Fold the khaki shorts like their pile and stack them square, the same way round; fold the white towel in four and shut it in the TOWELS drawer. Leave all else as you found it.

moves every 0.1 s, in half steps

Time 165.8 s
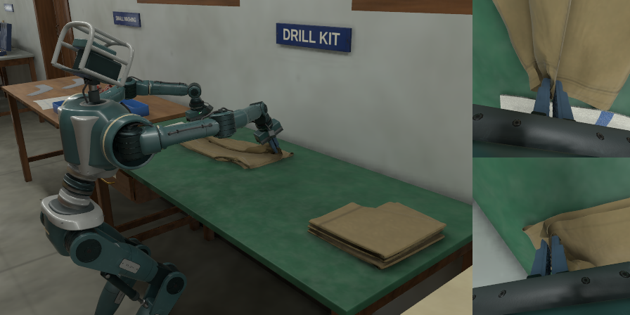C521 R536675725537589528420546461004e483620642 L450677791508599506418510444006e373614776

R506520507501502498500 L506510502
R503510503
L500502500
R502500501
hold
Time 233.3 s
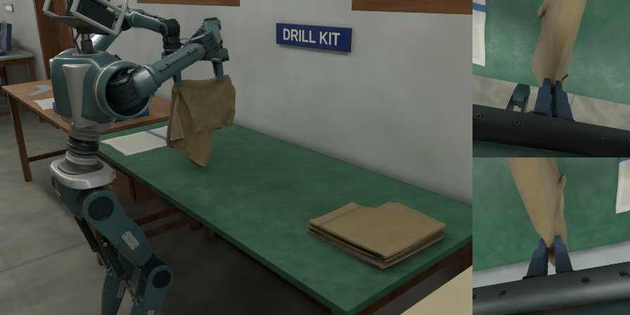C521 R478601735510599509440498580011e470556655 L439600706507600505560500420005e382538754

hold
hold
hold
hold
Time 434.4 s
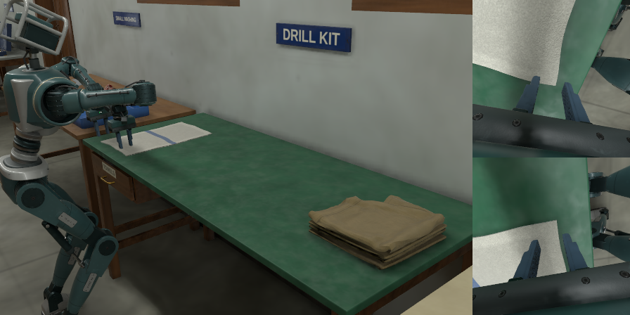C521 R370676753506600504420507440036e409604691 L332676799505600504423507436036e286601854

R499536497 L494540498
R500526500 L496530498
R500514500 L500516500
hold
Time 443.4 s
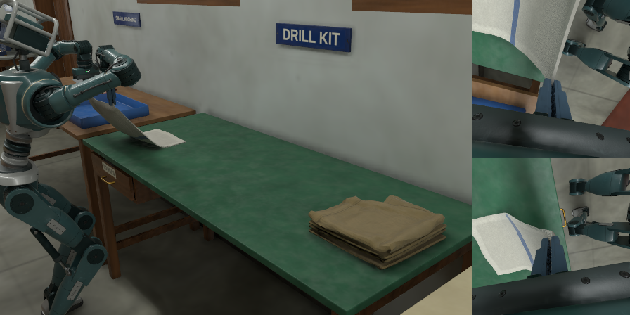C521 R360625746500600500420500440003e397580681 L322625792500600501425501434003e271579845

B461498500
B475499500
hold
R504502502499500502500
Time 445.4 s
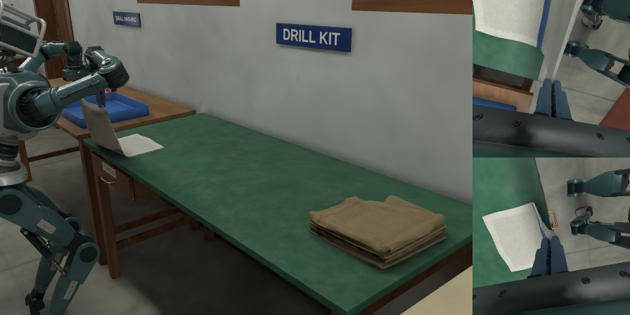C521 R353625740500600500420500440003e387580674 L315625787500600500425500434003e262579838

hold
hold
hold
hold
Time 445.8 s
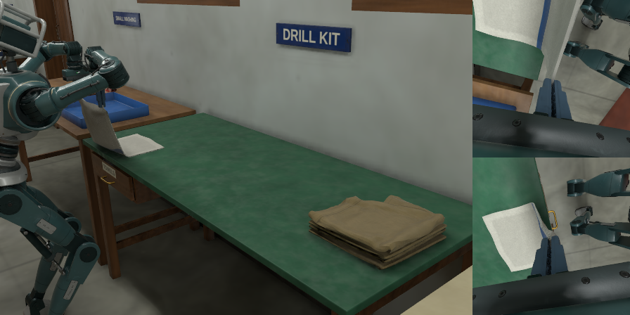C521 R353625740500600500420500440003e387580674 L315625787500600500425500434003e262579838

hold
hold
R510504507 L510504507
R522510514 L524510515
R536516522 L538516523
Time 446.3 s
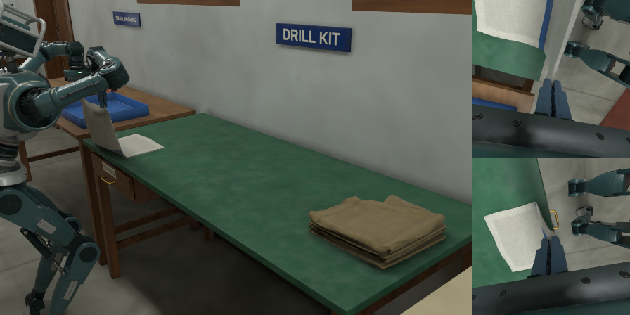C521 R355626742500600500420500440003e388581675 L317626789500600500425500434003e263580838

R547520529 L547518529
R549520532 L552522531
R549520532 L552522531498500499500
R549522532500500500500 L549522532497500501500
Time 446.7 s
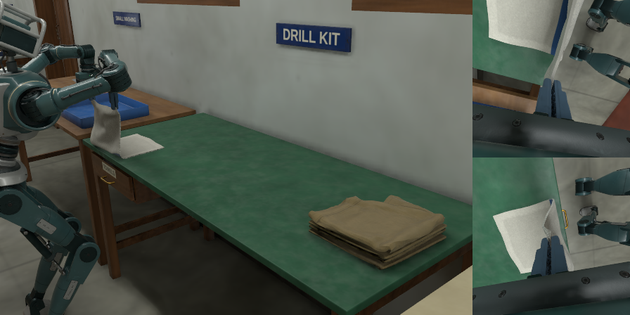C521 R366630748500600499420499440003e389585678 L328631795500600500425500434003e268583838

R549524532498500504500 L548522531497500503500e526508496
R549522532498500506500 L549522532497500503500
R548522531497500503500 L550520530497500503500
R548522531497500503500 L548522531497500503500
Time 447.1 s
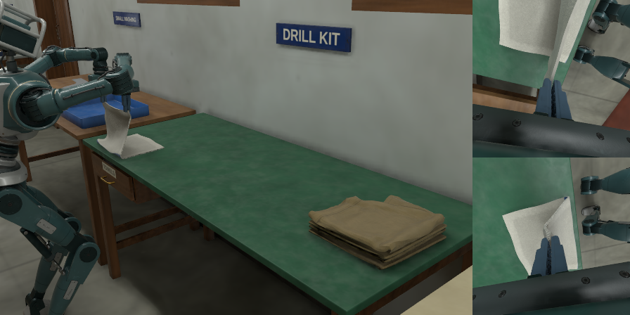C521 R376635755497600497420496440003e389589683 L338636802497600497425496434003e275586837

R547524533497500503500 L548524531497500503500
R546528530498500504500 L547528529497500503500
R543534527498500504500 L543534527497500503500
R539538525496500505500 L539538525497500503500
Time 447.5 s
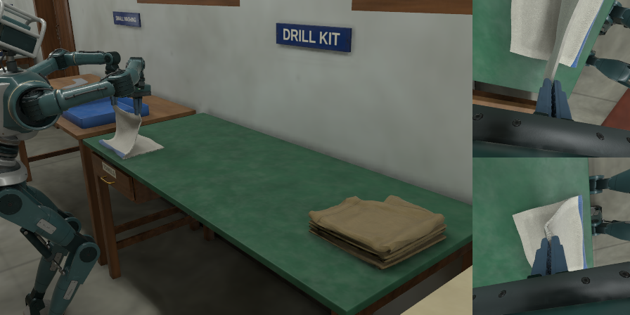C521 R386641762493600495421492440003e389593690 L348642809494600494425491434003e282590836

R537542526496500505500 L537542525497500503500e533518488
R537544526497500503500 L538544523496500505500e532516485
R536544524497500503500 L536544522
R532546522498500506500 L534544521498500504500
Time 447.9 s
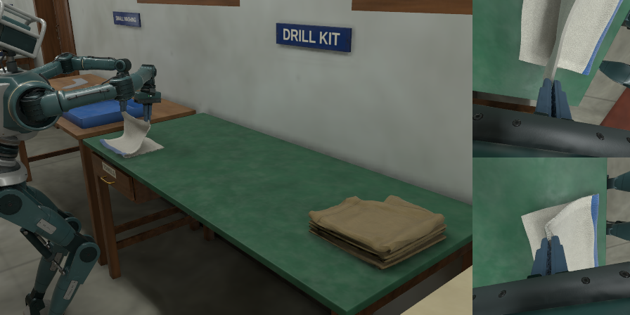C521 R394651768490599492421487440003e387598698 L357651814491599491425487435003e289594833

R529548519498500504500 L531548520497500503500
R527552518497500503500 L527552518497500503500
R523552516 L523554516497500503500
R519544512499500502500 L519544512
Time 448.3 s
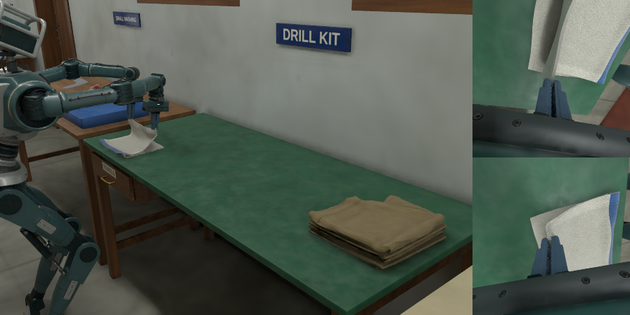C521 R400661771487599490421484440003e384605706 L362661818488599489426484435003e296601829

R514532508499500502500 L514530508
R507516505 L507514503500500500500
L502504501
hold
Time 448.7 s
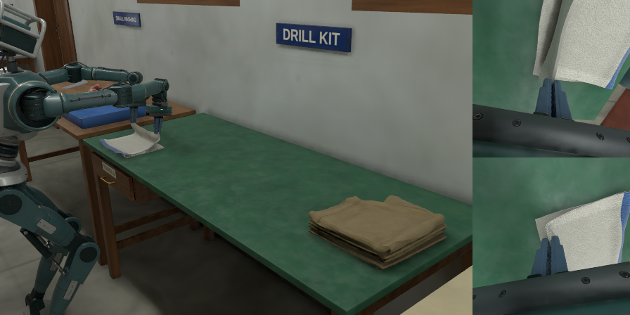C521 R402667773486598489422483440003e382607709 L364667820487598488426483435003e298604828

hold
hold
L500500500
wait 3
R493492495 L492492494
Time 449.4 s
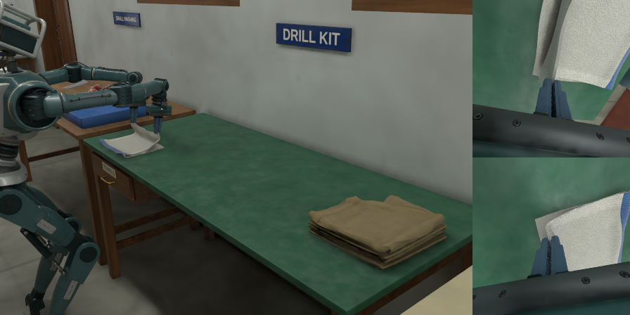C521 R402666773486599490422483440003e383607709 L364667820487599489426483435003e298604828

R483482488 L483482488
R473472482501500498500 L472472484503498499500e471476518
R468466478501498498500e517472460 L464466478e465470520
R467462475501498498500 L461464475501498498500
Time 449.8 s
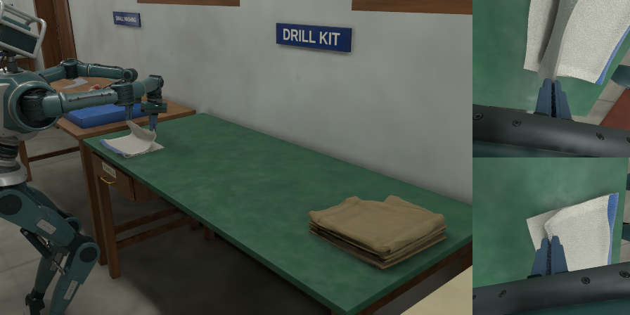C521 R397661770488599490422485440003e386603702 L359661816488599490426484434003e292599831

R464462476501500498500 L461462475501498498500
R464462476503500499500 L462462477503498499500
R464460476503498499500 L463462475503500499500
R464462476501498498500 L463462475503500499500
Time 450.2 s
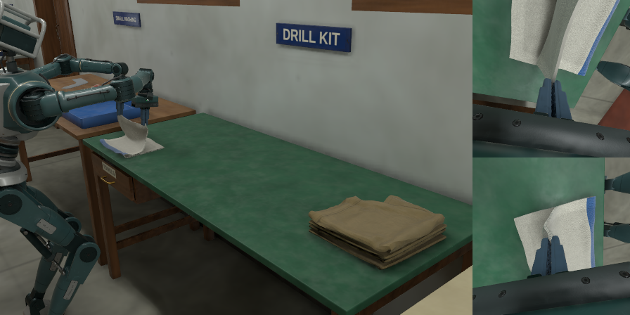C521 R389652764490599492422487439003e388598694 L351653810490599491427487433003e285595835

R464462476501498498500 L463462475503498499500
R466462477503498497500 L463462475502498496500
R466462477 L463462475502498496500e471476507
R463464475501498498500 L461464475e472474505
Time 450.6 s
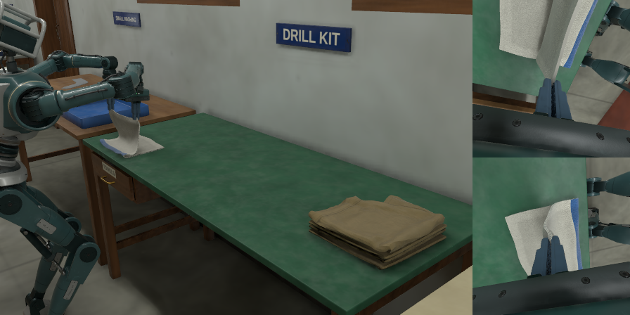C521 R382644759492600494422490438003e389594687 L342644805493600493427490432003e278590837

R463464475501498498500 L461466475503500499500
R463466475501500498500 L459468474503500499500
R461470475501500498500 L459470474
R467478480 L466476479500500500500
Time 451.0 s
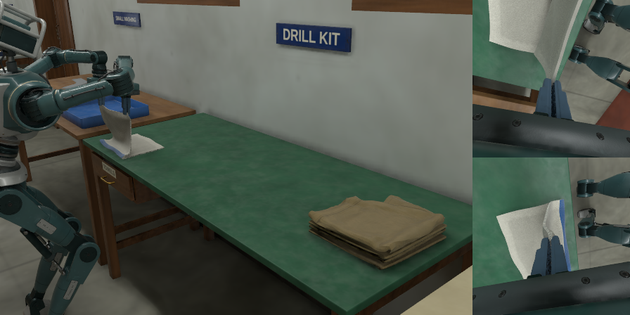C521 R373637753494600495422492437003e389590683 L334638799494600495427492432003e273586838

R477482484 L476482485501500498500
R488492493500500500500 L488492493
R496498498 L497498497
hold
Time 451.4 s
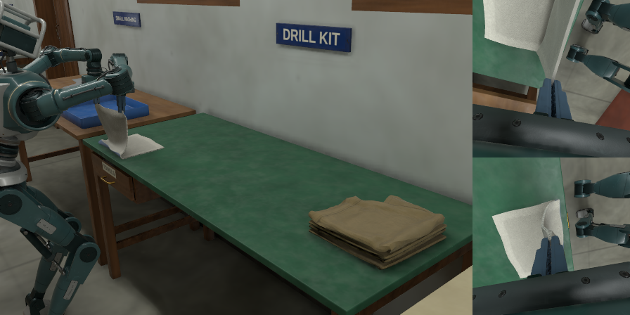C521 R370635751495600495422493437003e389588681 L330635797495600495427493432003e271585838

hold
hold
hold
R507508503499498502500 L507508505499500502500
